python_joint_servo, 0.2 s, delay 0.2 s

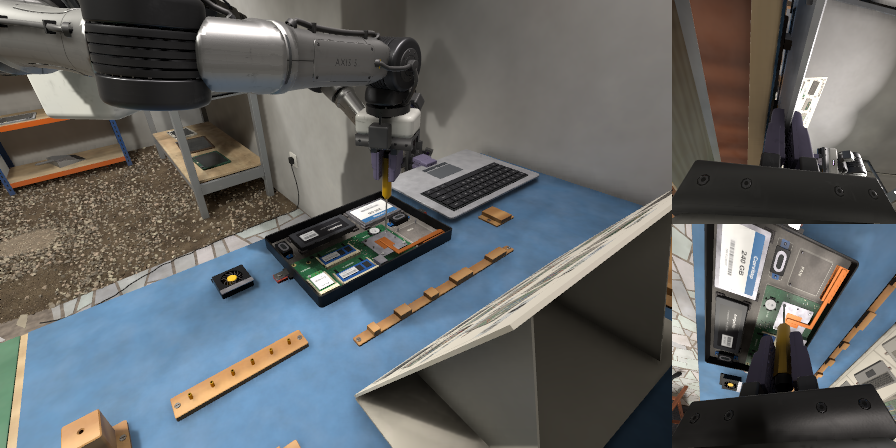R joints 87 25 -99 85 89 -80 -19, 577 -98 143, 0 1 -100, 98 -18 0, 16. L joints 53 42 -94 69 -121 -36 100, 640 231 13, 75 -66 -1, 0 -1 100, 5. Torso joints 301. Base. Camera 659 -672 406, -26 80 -54, 96 26 -7
right.servo_j([1.527, 0.431, -1.725, 1.483, 1.550, -1.391, -0.337])
right.gripper.move(0.016)
left.servo_j([0.924, 0.735, -1.635, 1.199, -2.116, -0.633, 1.754])
left.gripper.move(0.005)
torso.move(0.301)
base.move(0.000, 0.000, 0.000)

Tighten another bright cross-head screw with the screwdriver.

right.servo_j([1.505, 0.434, -1.715, 1.479, 1.526, -1.390, 0.646])
right.gripper.move(0.000)
left.servo_j([0.917, 0.725, -1.637, 1.179, -2.120, -0.651, 1.758])
left.gripper.move(0.000)
torso.move(0.305)
